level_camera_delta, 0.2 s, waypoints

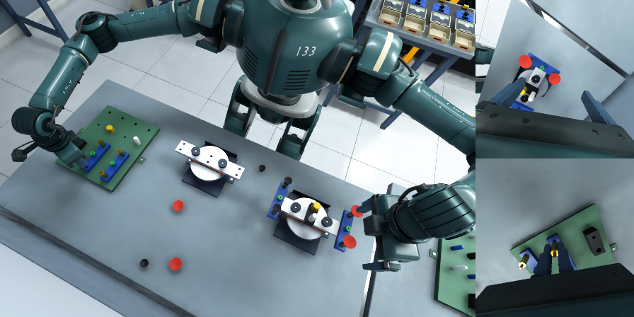R -432 696 334, 0 100 2, -75 -1 66, 12. L 310 541 97, 1 100 1, -11 1 -99, 110. Base. Camera 757, 5 89 46, 100 -6 0

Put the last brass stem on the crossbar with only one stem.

R500505500500500500488 L500500500
